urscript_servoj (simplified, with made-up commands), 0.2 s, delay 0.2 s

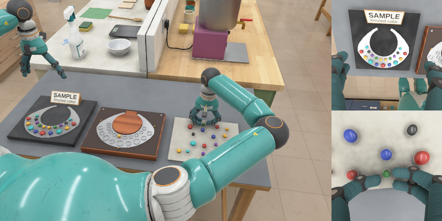R joints 99 78 -67 94 95 -89 -47, 546 -314 14, 0 0 -100, 5 100 0, 17, tips 0 -17 129, 12 16 131, -12 16 130. L joints 141 84 -87 92 -66 105 -50, 500 304 231, 0 0 -100, 0 -100 0, 126, tips 0 75 145, 12 -74 147, -12 -74 147. Torso joints 372. Base. Camera -206 -265 757, 73 11 -67, 15 -99 0
right: servoj([1.7358, 1.3691, -1.1696, 1.6485, 1.6499, -1.5482, -0.8273])
right: rq_move(221)
right: set_thumb([0.000, -0.017, 0.129])
right: set_index([0.012, 0.016, 0.131])
right: set_middle([-0.012, 0.016, 0.130])
left: servoj([2.4585, 1.4617, -1.5157, 1.6041, -1.1484, 1.8408, -0.8643])
left: rq_move(0)
left: set_thumb([0.000, 0.075, 0.145])
left: set_index([0.012, -0.074, 0.147])
left: set_middle([-0.012, -0.074, 0.147])
set_torso([0.372])
set_base([0.000, 0.000, 0.0000])

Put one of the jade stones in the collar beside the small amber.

right: servoj([1.7223, 1.3631, -1.1725, 1.6461, 1.6399, -1.5336, -0.8277])
right: set_thumb([0.000, -0.018, 0.130])
right: set_index([0.012, 0.017, 0.131])
